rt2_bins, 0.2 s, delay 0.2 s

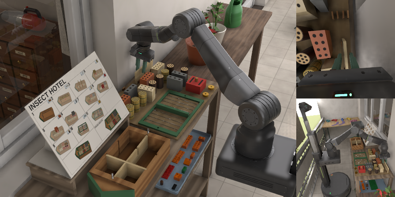R 709 -316 911, 12 0 -99, 99 -6 12, 24. Base. Camera -94 1282 1995, 35 -74 -58, -90 -43 0

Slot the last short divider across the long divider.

0 128 128 129 128 128 128 213 128 128 128
